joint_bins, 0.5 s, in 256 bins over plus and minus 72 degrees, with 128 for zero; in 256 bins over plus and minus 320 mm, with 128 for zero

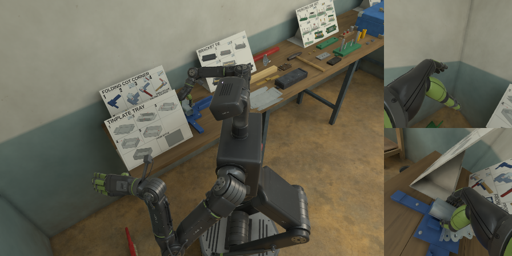R joints 81 94 -87 90 129 -67 -54, 372 -464 78, -11 17 -98, 72 69 4, 43, tips 14 16 124, 21 74 125, 5 74 126, -12 75 122, -28 73 110. L joints 45 31 8 133 40 -94 61, 484 246 348, 63 -55 -55, -78 -46 -43, 96, tips 15 12 123, 21 -106 124, 4 -106 125, -13 -107 122, -28 -104 102. Torso joints 355. Base. Camera -9 766 1172, 20 -68 -70, -98 -19 -9

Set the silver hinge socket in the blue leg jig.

124 124 125 123 132 130 124 75 128 128 128 128 128 128 128 128 128 128 128 128 128 128 128 128 128 128 128 128 128 128 255 128 128 128 128 128 128 128 128 128 128 128 128 128 128 128 128 128 128 128
